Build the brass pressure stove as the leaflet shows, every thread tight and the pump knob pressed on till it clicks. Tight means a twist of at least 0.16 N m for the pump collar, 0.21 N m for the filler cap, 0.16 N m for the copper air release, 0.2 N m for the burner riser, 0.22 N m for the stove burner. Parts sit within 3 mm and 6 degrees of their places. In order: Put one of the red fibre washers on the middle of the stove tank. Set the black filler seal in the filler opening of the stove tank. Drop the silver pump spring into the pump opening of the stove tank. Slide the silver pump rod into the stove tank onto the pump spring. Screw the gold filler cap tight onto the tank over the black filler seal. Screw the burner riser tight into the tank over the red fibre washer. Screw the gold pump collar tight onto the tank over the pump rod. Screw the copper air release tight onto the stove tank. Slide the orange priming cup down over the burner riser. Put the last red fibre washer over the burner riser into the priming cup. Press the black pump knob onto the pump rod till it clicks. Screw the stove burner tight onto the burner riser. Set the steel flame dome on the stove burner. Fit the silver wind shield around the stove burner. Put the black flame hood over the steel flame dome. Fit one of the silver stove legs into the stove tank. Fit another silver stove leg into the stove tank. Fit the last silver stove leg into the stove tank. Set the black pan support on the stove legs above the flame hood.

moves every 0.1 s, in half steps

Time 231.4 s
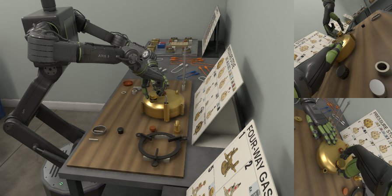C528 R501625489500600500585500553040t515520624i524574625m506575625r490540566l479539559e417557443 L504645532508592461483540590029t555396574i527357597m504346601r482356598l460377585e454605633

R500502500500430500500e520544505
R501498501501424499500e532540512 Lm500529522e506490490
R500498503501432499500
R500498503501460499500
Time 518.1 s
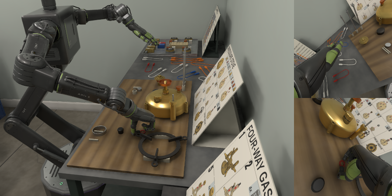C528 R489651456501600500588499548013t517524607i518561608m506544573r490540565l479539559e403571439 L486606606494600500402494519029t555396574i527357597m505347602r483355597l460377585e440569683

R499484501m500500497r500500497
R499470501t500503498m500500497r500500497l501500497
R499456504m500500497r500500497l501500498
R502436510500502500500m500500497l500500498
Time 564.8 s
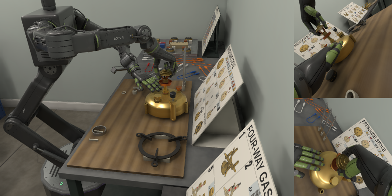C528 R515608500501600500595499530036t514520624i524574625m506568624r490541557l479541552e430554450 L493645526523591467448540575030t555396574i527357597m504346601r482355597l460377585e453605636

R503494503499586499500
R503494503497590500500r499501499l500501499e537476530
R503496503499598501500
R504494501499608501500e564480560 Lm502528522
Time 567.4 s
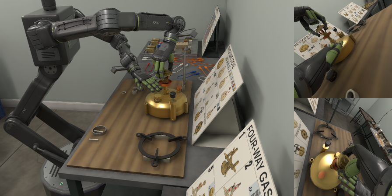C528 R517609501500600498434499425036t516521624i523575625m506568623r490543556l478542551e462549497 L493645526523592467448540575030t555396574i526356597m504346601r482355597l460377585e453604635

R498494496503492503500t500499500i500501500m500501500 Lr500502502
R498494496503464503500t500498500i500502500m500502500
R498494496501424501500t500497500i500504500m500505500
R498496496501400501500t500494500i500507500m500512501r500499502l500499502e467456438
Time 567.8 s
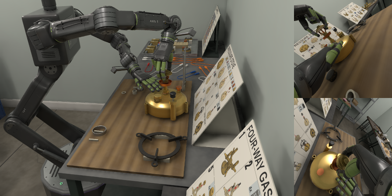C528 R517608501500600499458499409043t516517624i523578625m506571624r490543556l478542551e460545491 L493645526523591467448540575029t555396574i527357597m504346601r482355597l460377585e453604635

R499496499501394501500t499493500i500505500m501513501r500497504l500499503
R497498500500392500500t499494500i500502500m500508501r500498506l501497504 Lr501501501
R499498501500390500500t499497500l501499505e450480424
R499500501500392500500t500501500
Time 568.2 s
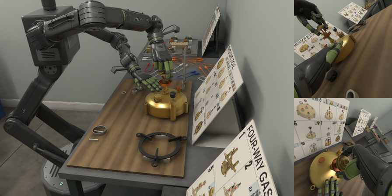C528 R516608501500600499537499407058t515510624i523583625m506583625r490540562l479539556e450538476 L493645526523592467448540575029t555396574i527357597m504346601r482355597l460377585e453604635

R499500501500392500500r500500502l500500503e439498421
R497500500501392501500r500500502
R499498501501392501500r500500502l500500502
R500498500501400499500r500500502e443522441 Lr500502502
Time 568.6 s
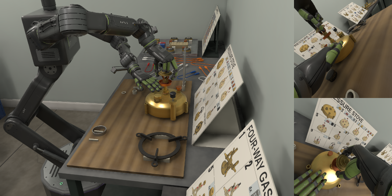C528 R515608501500600499593500462057t515511624i523582625m506583625r490540564l478539559e437540460 L493645526523591467448540575030t555396574i527357597m504346601r483355597l460377585e453604635

R500498500501410499500 Li501501502
R500498500501418499500
R500500500501426501500 Lr500502502
R501500499501430501500 Li500503503
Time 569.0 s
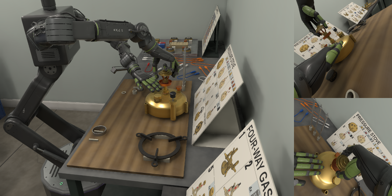C528 R515608501501600499597499524056t515511624i523582625m506583625r490540566l478539559e430545452 L493645526523591467448540575030t555396574i527356597m504346601r482355597l460377585e453605635

R503498500501430499500e501544490 Li500504504r500502503
R501498501501426499500e508560494 Li500503503r500501502
R500500500500422500500e520566505 Li500501500
R500500500500416500500e538562520
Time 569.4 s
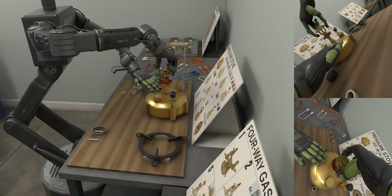C528 R515608500501600501571499571056t515511624i523582625m506583625r490540566l478539559e432556452 L493645526523591467448540575029t555396574i527357597m504346601r482355598l460377585e453604635

R500500500499406501500
R499500501500406500500
R499498504501440499500 Li500500501r500501501
hold
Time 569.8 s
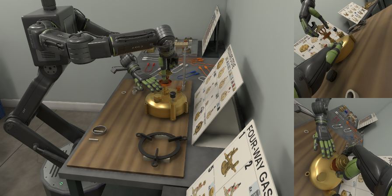C528 R515608500500600502519498598056t515511624i523582625m506583625r490540566l478539559e443563460 L493645526523591467448541575030t555396574i527356596m505346601r482355597l460377585e453605635

Li499502502r500501501
Li499502502r500502502
hold
Rt500501500i501499500m500499500
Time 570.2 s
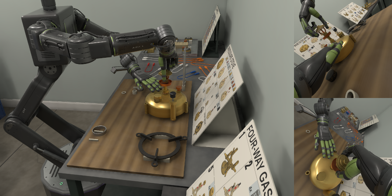C528 R515608500500600501518499598056t515511624i523582625m506583625r490540566l478539559e443562460 L493645526523591467448540575030t555396574i527357597m504346601r482355597l460377585e453604635

Rt500512500i501488500m500488500
Lm501527522
Rt499500500i499500500m501500500
R499498501t500503500i499502500m500504500r500500499l501500499
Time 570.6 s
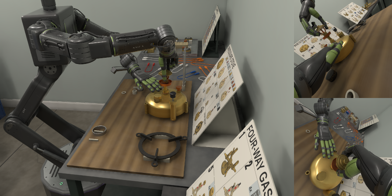C528 R515608499500600501518499598046t515515625i524577626m506576625r490540566l478539559e443562460 L493645526523591467448541575030t555396574i527357597m504346601r482355597l460377585e453605635

Rt501511498i499498499m500501499r500500497l501500497
Rt501516497i499494499m500495498
R500498503500526500500r500500497l501500497 Lm502528522r501502502
R500496503497568500500t501516497i500490499m500494499r500500497
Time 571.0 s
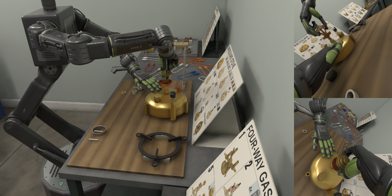C528 R515609499500600501532499595039t515520623i523576625m506573623r490540562l479540556e441563459 L493645526523591467448541575030t555396574i527357597m504346601r482355597l460377585e453605636

R499496504499592499500l500500498
R499494504501590499500m500495500r500500497l500500498 Lm502528522
R502494504501584499500l500500498 Li500501502
R502496504500580500500t503515498i498492499r500501497l500501498e481476488
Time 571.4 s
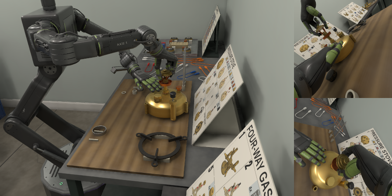C528 R515609500501600500583499556038t514520624i524574625m506571624r490540559l479540553e431560450 L493645526523591467448540575030t555396574i527356597m504346601r482355597l460377585e453605636

R502494504500580500500l500501498
R501496501500580500500 Li500501501m502529522r500502503
R501496501499586501500
R503496503499592501500r500501499l500501499
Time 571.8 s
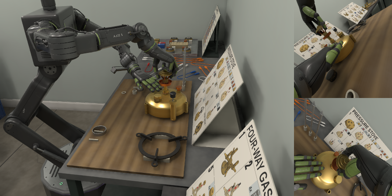C528 R515609501501600500600499498039t515519624i523574625m506571624r490541557l478541552e431556451 L493645526523591467448540575030t555396574i527356597m504346601r482355598l460377585e453605636

R503496503499598501500 Lr500501502
R503496500499606501500 Lr500501501
R503496500499610501500r500502499e570488565 Lr500502502
R503496500499612501500 Lm501528522
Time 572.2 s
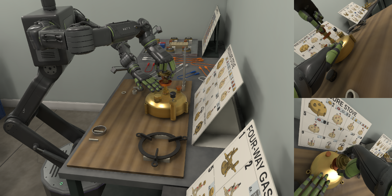C528 R515609501501600500571499430039t515519624i523574625m506571624r490543556l478542551e442555460 L493645526523591467448540575030t555396574i527356597m504346601r482355598l460377585e453605635

R503496500497614503500 Li500501500r500501501
R501496499499614504500e565482590
R501496499499612504500e554460593 Li500501501
R500496497499612501500e545454597 Li499502502
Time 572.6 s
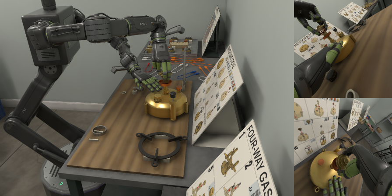C528 R516609502500600499496499400039t514519624i523574625m506571624r490543556l478542551e455551478 L493645526523592467448540575030t555396574i527357596m504346601r482355597l460377585e453604635

R500496497499612501500e538468598 Lr500502502
R500494497499612501500
R499494499501586501500e525520562 Li500501501m502528522
R497494497501540501500 Li500500501
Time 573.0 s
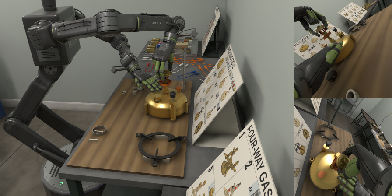C528 R517609501500600499435499424039t514520624i523575625m506572625r490543556l478542551e462550495 L493645526523591467448540575029t555396574i527357596m505346601r482355597l460377585e453604635

R497494497
Li500502503m501527522
Rt504515497m500496498 Li500502502
R497494497501498501500t502507499i500496500m500498499
R499496499501492501500t499500500i500501500m500501500
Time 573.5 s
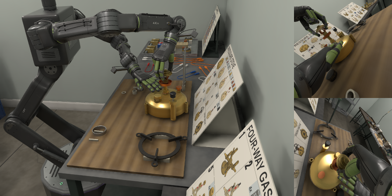C528 R517609501499600499434499425039t515520624i523575625m506572624r490543556l478542551e462550496 L493645527523592467448540575030t555396574i527356597m505346601r482355597l460377585e453604635

R499496499500464500500t499498500i500502500m500503501
R499496499500424500500t499496500i500504500m500505501
R497496497501400501500t500493500i500507500m500508500r500498502l500499502e467458435 Lm501528522
R497498497501392501500t501493500i500505500m500507500r500499504l501497503
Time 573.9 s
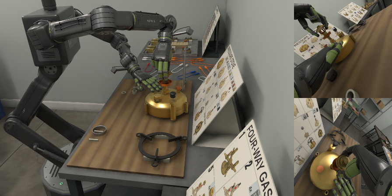C528 R517608501500600499477499403050t514514624i523580625m506577625r490543556l478541551e458544487 L493645526523592467448540575030t555396574i527356597m505346601r482355597l460377585e453604635

R497500500501392501500t501495500m500505500r500497504l501498505
R499500501500392500500t501499500r500499506e450484424 Lm501528522
R499498501500392500500t500501500l500500502
R499498501500392500500r500500504l500500502e439498421
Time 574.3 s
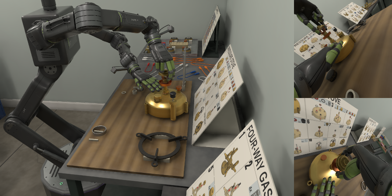C528 R516608501500600499555499416057t515510624i523582625m506582625r491540563l479539556e448540471 L493645526523591467448540575030t555396574i527357597m504346601r482355597l460377585e453604635

R499498501501392501500t500501500
R499500501501392501500r500500502l500500502e435518429
R499500499501400499500
R499498499501410499500l500500502
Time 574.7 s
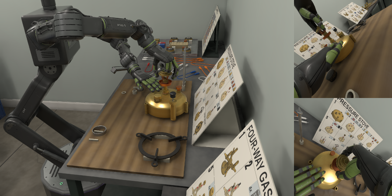C528 R515608501501600499598499480057t515511624i523582625m506582625r491540566l478539558e435543456 L493645526523591467448540575030t555396574i527357597m504346601r482355597l460377585e453604635

R500498500501416501500e467518471
R503498500503422500500
R503498500501426499500
R501500499500428500500e501540493 Lr501502503
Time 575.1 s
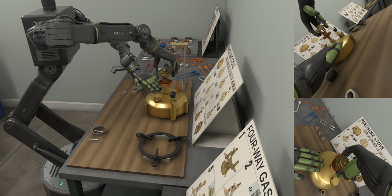C528 R515608500501600500595499532057t515511624i523582625m506582625r491540566l478539560e430548451 L493645526523591467448540575030t555396574i527357597m504346601r482355597l460377585e453604635

R501498501501424501500e516558501
R500500500501420501500e525564508
R500500500500416500500e541562523 Lr500501501
R500500500500404500500 Li500501502r500501501
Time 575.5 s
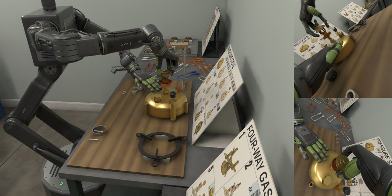C528 R515608500500600500562499578057t515511624i523582625m506582625r491540566l478539560e435560454 L493645526523591467448540575030t555396574i527357597m504346601r483355598l460377585e453605635

R500500503500410500500
R500498506501448499500
Li500503504
Li500504505
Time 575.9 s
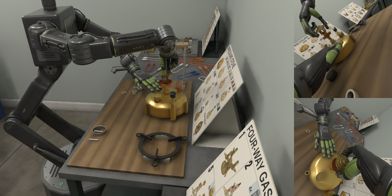C528 R515608500500600502518498598057t515511624i523582625m506582625r491540566l478539560e443563460 L493645526523591467448541575030t555396574i527356597m505346601r483355597l460377585e453605635

Li500505505m501529522
R500498500 Li500501501
Rt500504500i500496500m500497500 Li500504504m501528522
Rt500512500i500488500m500488500 Li500501501r500501500
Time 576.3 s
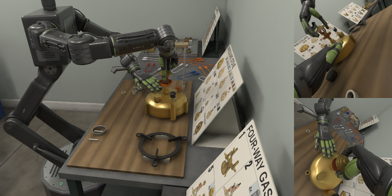C528 R515608500500600501518499598055t515512624i523582625m506582625r491540566l478539560e443563460 L493645526523591467448541575029t555396574i527357598m504347602r482355598l460377585e453605635

Rt500512500i500488500
Rt500503500i500500499m500501500l501500499 Li500500499r500502501
Rt501508498i500500499m500503499r500500498l501500498 Lr500503502
Rt501514497i499496499m500499499r500500497l501500497 Li500501501r500501501
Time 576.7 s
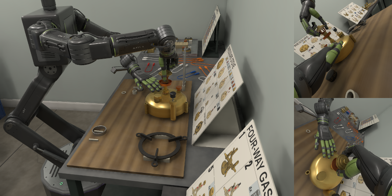C528 R515608499500600501518499598044t515517624i524577625m506576625r491540565l479539559e443563460 L493645526523591467448541575030t555396574i527357596m504346601r482356597l460377585e453605635

R500498503500502500500t501515498i499494500 Lm501528522r500499500
R499496504500534500500t501515498i499490499m500493499r499500497l501500497 Li500502502
R500496506499576499500t501515498i499489499r499500497 Li500501501r500501501
R499496504499594499500m500496499r500500497l500500498 Li500501501r500502502
